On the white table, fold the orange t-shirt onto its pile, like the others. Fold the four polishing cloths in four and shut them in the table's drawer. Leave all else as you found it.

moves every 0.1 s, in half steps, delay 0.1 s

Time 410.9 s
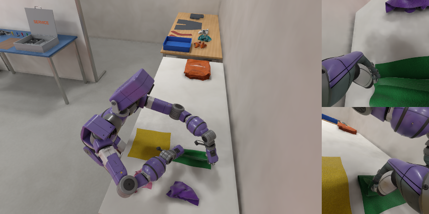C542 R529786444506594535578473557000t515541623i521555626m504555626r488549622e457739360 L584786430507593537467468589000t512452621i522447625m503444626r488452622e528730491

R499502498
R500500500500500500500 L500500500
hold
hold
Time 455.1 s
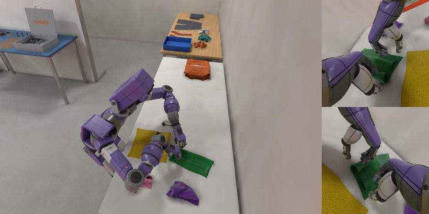C542 R522782436500600500600500506030t515524624i521570625m504569625r488570621e466733365 L532781458500600499448500586030t515476624i521431625m504431625r488430622e512734554

R500518500502498499500 L493514486
R501516502 L494514489
R501516502499498498500 L497516497
R501514502 L499518503
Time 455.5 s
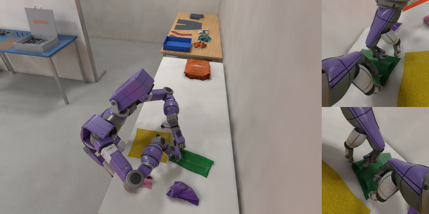C542 R523786436500600500600500507030t515524624i521570625m504569625r488570621e465735365 L531784456500600500448500586030t515476624i521431625m504431625r488430622e512736553

R500512500 L501520508499500498500
R500512500501500497500 L502518512
R500510500 L502514510497500499500
R498506501 L501510508
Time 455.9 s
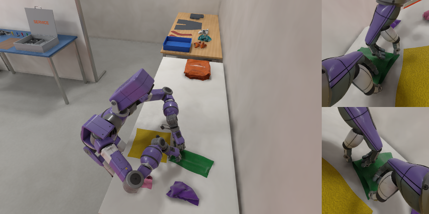C542 R523788436501600501600499507030t515524624i521570625m504569625r488570621e465737365 L531788458501600499448502586030t515476624i521431625m504431625r488430622e510737555

R500502500 L501506504
L501502502
hold
hold
hold
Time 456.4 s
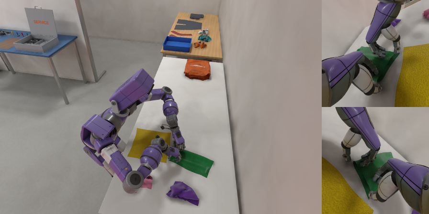C542 R523789436501600501600498507030t515524624i521570625m504569625r488570621e465737365 L531789459501600498448502586030t515476624i521431625m504431626r488430622e510737555

R500504500 L500504500i499499500
R500506500 L500506500
R500508500 L500508500
R500508500
R500508500
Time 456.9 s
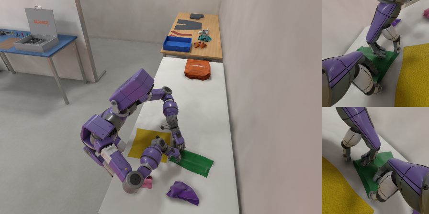C542 R523790436502600501600498507030t515524624i521569625m504569625r488570621e464737365 L531789458501600498448502586030t515476624i520430625m504430625r488431622e510737555

R500510500 L500506500
Li501500500
R498508501m500501501 Lm500501499
hold
Rt500501500 Lm500501500
hold
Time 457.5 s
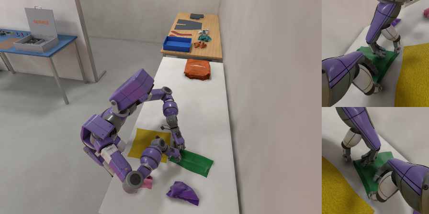C542 R523790436502600501600498507030t515524624i521569625m504569625r488570621e464737365 L531790458502600498448503586030t515476624i521431625m504430625r487430622e510737555

Lr499499500
Rt500503500i500498500m500498500r500498500 Lt500498500i500502500m500502500r500502500
Rt500505500i500496500m500496500r500496500 Lt500496500i500504500m500505500r500505500
R500508500500500500500r500496500 Li500504500
Rt501505500i500496500m500496500r500496500 L499504503500500500500t500496500i500504500m500504500r500505500
Rt501505500i500496500m500496500r500496500 Lt500497500i500505500m500504500r500503500
Rt501502500i500498500m500499500 L501506502t500497500m500504500
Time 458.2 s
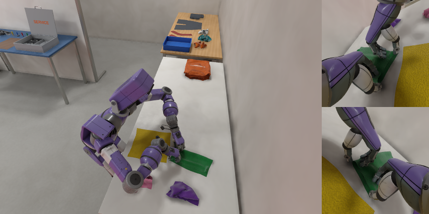C542 R523790436502600501600498507022t515528624i521565625m504565625r488565621e464738365 L531789458502600497448503586022t515471624i521434625m504435625r488436622e509737555

Rt501505499i500498499r500495500 Lt500499500i500502500m500501500r500504500
Rt501509498i500496499m500498500 Lt500494499i500504499m500502500r500504500
Rt501510498i500495499 Lt500491497i500506498m500503499r500504500
Rt501508498
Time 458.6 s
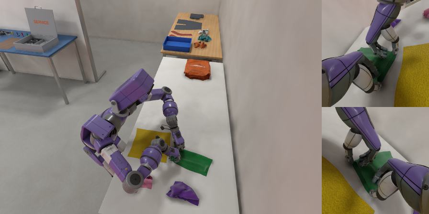C542 R523790436502600501600498508014t515533623i521562625m504563625r488560621e464738365 L531790458502600497448503586016t515467624i521437625m504437625r488440622e509737555

R497506499i500497500m500498500r500498500 Lr500502500
Rt500504499i499497499m500498500 Lt500497500
Rm500498500
Rt500505499i499496499m500497500r500499500 Lt501495499i499505499m500502500
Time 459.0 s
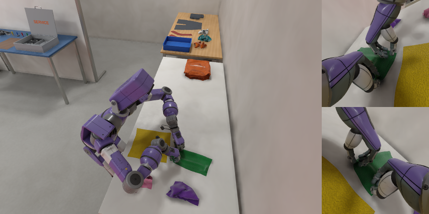C542 R523790437502600501600498508006t516539622i521559624m504561624r488558621e464738365 L531790458502600497448503586008t515462622i521439624m504439624r488442622e509737555

R497508499500500500500t501515494i500490497m500494498r500499500 L499506503500500500500t502484493i499512496m500506498
R497508499499500498500t503526487i500484494m500490497 L499508503497500499500t504474487i499518493m500510496r500501500
Rt503525487i499484493m500490496r500498500 Li499517493
R497508499499502498500i499483493 L501506504497500499500r500501500
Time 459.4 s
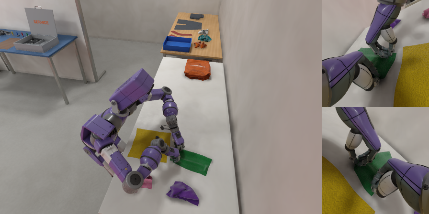C542 R523790437504600501600496508000t517549619i522556624m504556623r488557621e464738365 L531790458502600496448505586000t516456620i521443624m504442623r488443621e509737556

R499510498t502516491m501493498r500497500 Lt503478488i499517493m501508497r500501500
R499508496500500500500t503517491i499483493 L501508504i500518493r500502500
Rr500498500 Lm501509497
R497510499t502518490i497483492m500493497r500498500 L501508502500498500500t503477488
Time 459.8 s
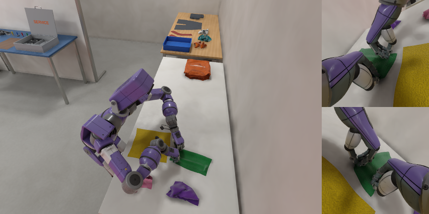C542 R523790437505600501600495508000t517551618i522556624m505554623r488554621e464738365 L531790458503600494449507586000t517455620i522443624m505442623r488445621e508737557

Ri498481492m500493497r500498500 Li498518493r500501500
Rt503518490 Lr500501500
Lt502476487i497518492m500510496r500502500
Rt503519490m500493497r500499500 Li496518492
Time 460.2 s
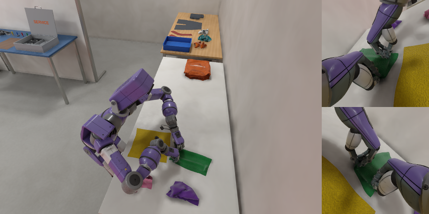C542 R523790436506600501600494508000t516551619i522555625m504554623r488552621e463738365 L531790458504600494448507585000t518456621i524444625m505443624r488446622e508737557

R497510499 Lt502475487
Rt503519489
Rt503519489i497481491m501492496r500499500 L501510504503500501500i499520492r500501500
Li500520491m500509496
R499506498 L503506503
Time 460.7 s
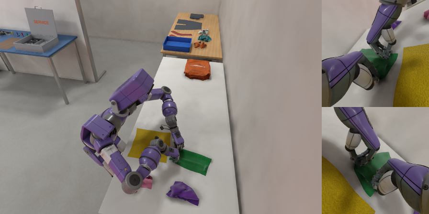C542 R523790436506600501600494508000t516551619i522555625m504554624r488551621e463738365 L531790458504600494448507585000t515455621i520443625m504444624r487447622e508737557

R499502498500500504500 L503502503503500503500t504475486r500501500
R502494499500500506500 L504494500506500504500
R504484499500502506500 L504486499506500504500
R504476499498502507500 L504478499506500504500
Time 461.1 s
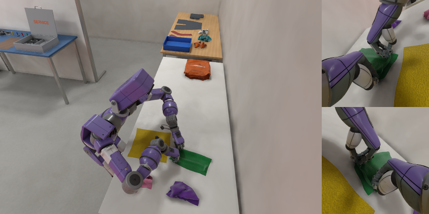C542 R523789436503600501600497508000t516551619i522555625m505554624r488550621e464737365 L531789458501600496448504585000t513455621i517443625m503445624r487448622e509737556

R504474499498500507500 L504474499504500505500
R504476499500500506500 L504474499505500507500
R504478499500500506500 L504476499507500506500
R502482499500500506500 L501482497
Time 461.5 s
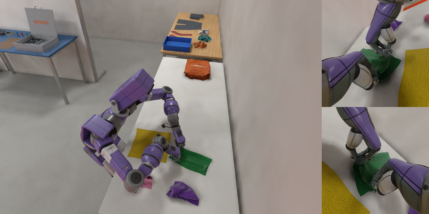C542 R523784436498600501600502507000t516551619i522555625m505554624r488550621e467733365 L532784458497600500448499585000t513455621i517443625m503445624r487448622e512735554

R502488499 L499490498m501509496
L500496500501500502500
hold
Lt506474486i503521491r500501500
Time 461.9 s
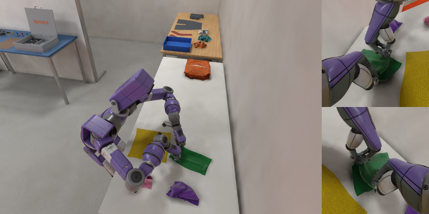C542 R524782436496600501600504507000t516551619i522555625m505554624r488550621e467732365 L532782458496600502448497585000t513455621i517443625m503445624r487448622e512735553

hold
L500500500
hold
hold
R500494500501500502500 L502494499
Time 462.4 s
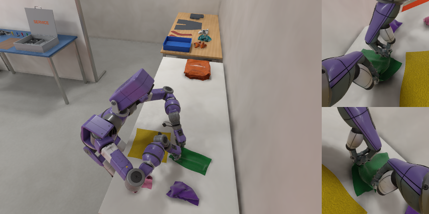C542 R524782436496600501600504507000t516551619i522555625m505554624r488550621e467732366 L532782458496600502448496585000t515455621i519443625m503446624r487449622e513735553

R500486500 L502486499
R504474499501500502500 L506476500499500503500
R505468496501500504500 L508468499500502504500
R508464493500500506500 L512464498500502506500
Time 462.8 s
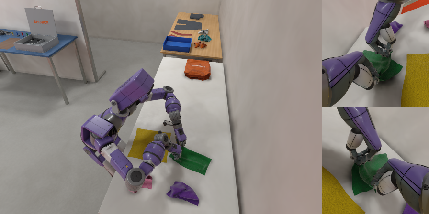C542 R524777436494600501600506507000t516551619i522555625m505554624r488550621e468729365 L533777458494600501449496586000t515455621i519443625m503446624r487449622e513733553

R510464492500500506500 L513464495500500506500
R512468491503500508500 L517466494500500506500
R514468491503498508500 L521468494503500508500
R519470487502500510500 L523470492503500509500
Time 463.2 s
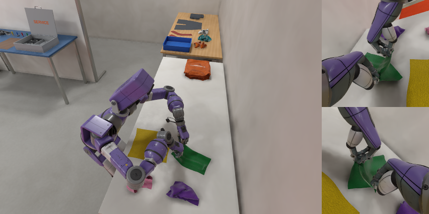C542 R526770434489599502599511508000t516551619i522555625m505554624r488550621e469724365 L537770457489599502449493586000t515455621i519443625m503446624r487449622e516731550

R520472486502500510500 L526472488502500510500
R517480489501500508500 L522480490501500508500
R512488493 L515488494
R505496496501500502500 L506496498501500502500
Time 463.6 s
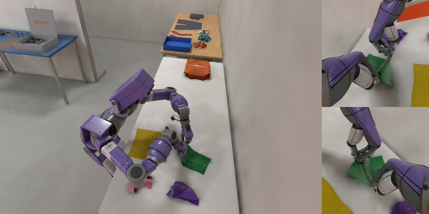C542 R530765431483599503598517508000t516551619i522555625m505554624r488550621e471721366 L541765455484599503450489586000t515455621i519443625m503446624r487449622e519730546

hold
hold
R500500500
L500500500
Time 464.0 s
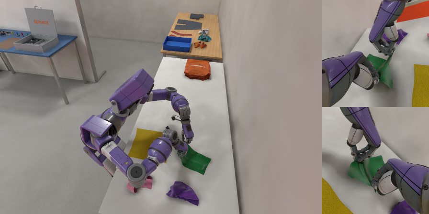C542 R530765431483598503598517508000t516551619i522555625m505554624r488550621e471721366 L541765455483599503450488586000t515455621i519443625m503446624r487449622e519730546

hold
hold
hold
hold
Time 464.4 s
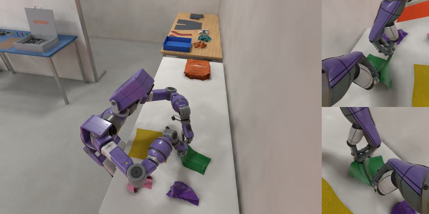C542 R530765431483598503598517508000t516551619i522555625m505554624r488550621e471721366 L541765455483599503450488586000t515455621i519443625m503446624r487449622e519730545

hold
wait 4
R502500499
R506500498 L506500498
R511500496501502502500 L511500496501500502500
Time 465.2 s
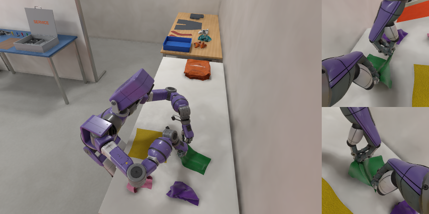C542 R530765431483598503598517508000t516551619i522555625m505554624r488550621e471721366 L541765455483599503450488586000t515455621i519443625m503446624r487449622e519730545

R518502491 L520502491501500504500
R526502488499502503500 L527502488501500504500
R531502486500504504500 L531502485500500504500e513496476
R533502486500504504500 L535502485500500506500
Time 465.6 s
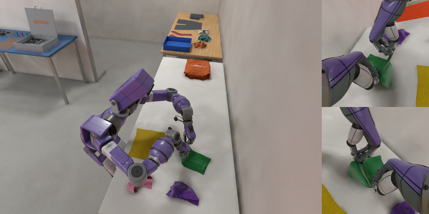C542 R535765429481598504598519506000t516551619i522555625m505554624r488550621e472720368 L546765453481598504450486585000t515455621i519443625m503446624r487449622e522730541

R534504483499504503500 L537504484500498506500
R536506482499506503500 L539506484502498506500
R537506484499506503500 L539506484501500504500
R535506485501504502500 L537506484501500504500
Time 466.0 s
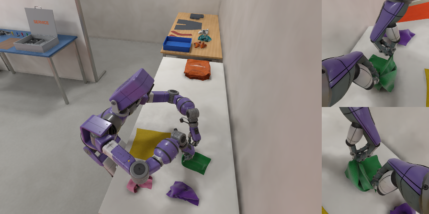C542 R542766426478597504598522502000t516551619i522555625m505554624r488550621e475720371 L553766449476597505450484585000t515455621i519443625m503446624r487449622e524730534

R535508485501504502500 L535508485501500504500
R535512485499504503500 L537510484501500504500
R535514485499504503500 L537514484500500504500
R535514485498504501500 L535516485
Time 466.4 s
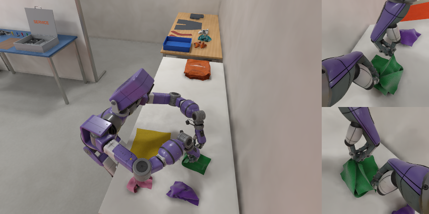C542 R549768423476597504597524500000t516551619i522555625m505554624r488550621e478720375 L561768446473596506451481585000t515455621i519443625m503446624r487449622e527731527

R531514486498504501500 L531514486501500502500
R526514488500504500500 L526512490501500502500
R519510493500504500500 L521510492501500502500
R513506495 L515508494
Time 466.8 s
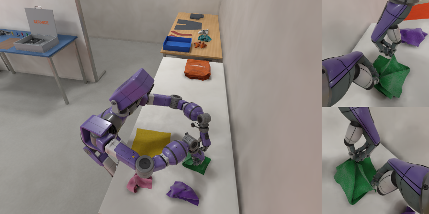C542 R556771420475597505597525496000t516551619i522555625m505554624r488550621e480721378 L567771444470595506451480585000t515455621i519443625m503446624r487449622e528732521

R508504497 L508504497500500500500
R504502499500500500500
R500500500
hold
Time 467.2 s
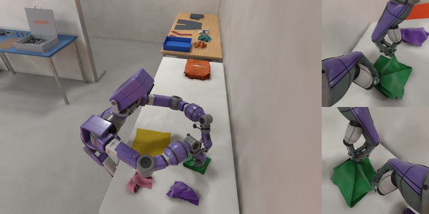C542 R557772419475597505597525496000t516551619i522555625m505554624r488550621e481721379 L569772443470595506451480585000t515455621i519443625m503446624r487449622e528732520

hold
R504502499 L504502499
R508504497 L509504497501500502500
R511508496500502500500 L515506494
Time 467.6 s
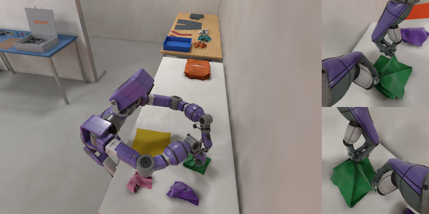C542 R558772419475597505597525496000t516551619i522555625m505554624r488550621e481721380 L570772443469595506451479585000t515455621i519443625m503446624r487449622e528732519

R512510493498504501500 L517510494501500502500
R516512492498504501500 L520512491501500502500
R518514491 L524514491501500502500
R520516491499504498500 L524514491501500502500
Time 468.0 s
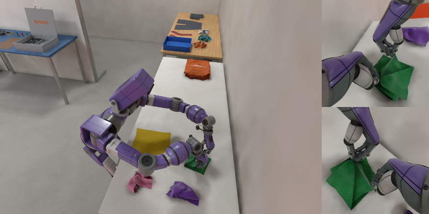C542 R561775417475597505596526493000t516551619i522555625m505554624r488550621e482722382 L574775441468594506452478585000t515455621i519443625m503446624r487449622e529731513

R520516491 L524516491501500502500
R518518491497504499500 L522516490501500502500
R516520490497504499500 L520516491
R516520492499504498500 L520516491
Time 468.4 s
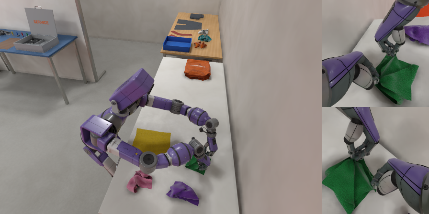C542 R565778415476597504596525490000t516551619i522555625m505554624r488550621e484723386 L578778439466594507452477585000t515455621i519443625m503446624r487449622e529731506

R516520492499504496500 L520518491
R516522490499504496500 L520518491
R516524490499504496500 L518518491
R514522493499504498500 L516518492
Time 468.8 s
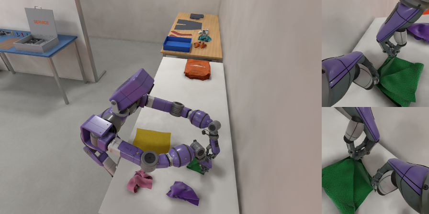C542 R569783413478597504597522487000t516551619i522555625m505554624r488550621e485725389 L583782437466594506452477585000t515455621i519443625m503446624r487449622e529730498

R511518494497504499500 L513516495
R507514495 L509512497
R505512496499502498500 L508508497
Rm500493497
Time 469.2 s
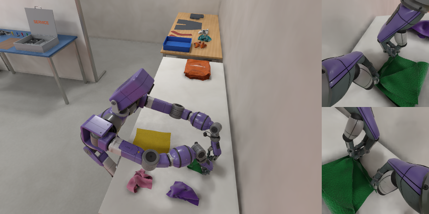C542 R570786412479598504597521485000t515552619i522555625m505552623r488550621e486726391 L585785436466594507452477585000t515455621i519443625m503446624r487449622e529729492

Rt500489505i499500500m499502502r500498500
Rt500491506i499497501m499499502r500496500 L500500500
Rm500498501r500497500
Rt500496504i499494500m500496501 L500500500
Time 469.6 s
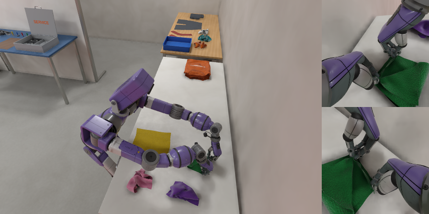C542 R570787412479598504597521485000t515545624i522555626m504552625r488547622e485726391 L585785436467594507452477585000t515455621i519443625m503446624r487449622e529729492

Rt500502501i499492498m500495500
Rt500506498m500498499
Rt502522491i498483493m501492496
Rt504535483i497477490m501489494
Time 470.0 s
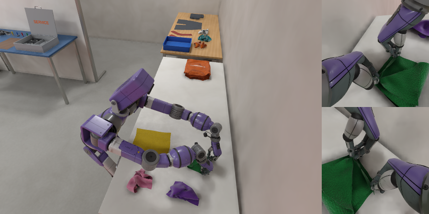C542 R570787412479598504597521485000t514545625i521552626m504550626r488547621e485726391 L585785436467594507452477585000t515455621i519443625m503446624r487449622e529729492

Rt505538480i497474488m501487494
hold
hold
Ri496476488m501487493
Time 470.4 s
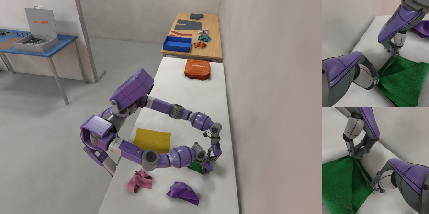C542 R570787412479598504597521485000t514548624i522550626m504548626r488547621e485726391 L585785436467594507452477585000t515455621i519443625m503446624r487449622e529729492

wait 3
Rm501488493
Rt505524488i497485493m500495496r499504501 Lt503483491i501514494m501504498r500496500
Rt502498499i499502499m500509499r499514501 Lt501503500i501500499m501493501r500492500
Rt502479500i499516500m500516500r500518500 Lt500519503i501488500m501486501r500482500
Rt501475501i497519500m500518500 Lt499523503i500486500m500484501
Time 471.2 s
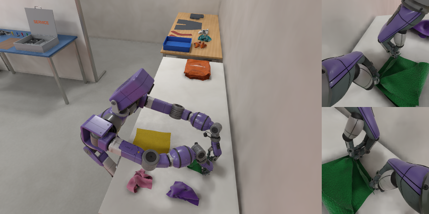C542 R570787412479598504597521485000t514548622i523553625m504555625r487558622e485726391 L585785436467594507452477585003t516459622i521442625m504440624r487441622e529729492

Rr501508499 Lt499521503i500486501r500488500
Rt500489501i499509500m500508500r500506500 Lt500509501i500495501
Rt500496500 Lt500502500i500499500m500499500
Lt500499500
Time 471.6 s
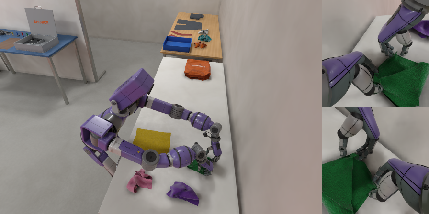C542 R570787412479598504597521485029t515525624i521569625m503569626r488568622e485726391 L585785436467594507452477585034t515478625i521429626m504429625r487429622e529729492

hold
Rr500501500
Ri500499500
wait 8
R502496499499500498500 L502494499499500498500
R502490499 L502490499498500494500
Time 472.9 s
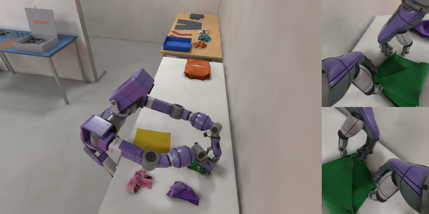C542 R571786412480598504597521485030t515525624i521569625m504570626r487570622e485726391 L585784436467594506452477585032t515477625i521430625m504429625r487429622e529729492

R502484499500500496500 L504482500498498490500
R502480499499500492500 L503478501500498487500
R502476495498500490500 L500474500498498484500
R498472494498498490500 L496474500496498484500
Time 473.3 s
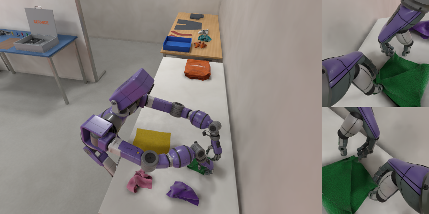C542 R571782412485599503598516485030t515525624i521569625m504570626r487570622e484725387 L586780436476597505449483584032t515477625i521430625m504429625r487429622e529730501

R491470493498496490500 L491474503496496484500
R483472487498496490500 L484474510497494486500
R472472481498496490500 L474476516498492488500
R464472477498494490500 L465478521498492488500
